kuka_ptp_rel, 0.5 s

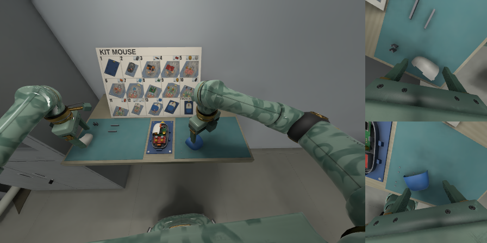R joints 71 31 -68 112 116 -131 90, 438 -117 57, 0 0 -100, 52 -85 1, 82. L joints 47 51 -30 95 110 -132 -5, 495 386 37, 0 -1 -100, -98 -22 1, 88. Torso joints 279. Base. Head -6 51. Camera 167 -8 486, 63 -7 -77, -11 -99 0

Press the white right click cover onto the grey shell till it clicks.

L: PTP_REL {A1 -2.55, A2 -1.56, A3 0.95, A4 -1.39, A5 -4.52, A6 3.00, A7 -3.33}
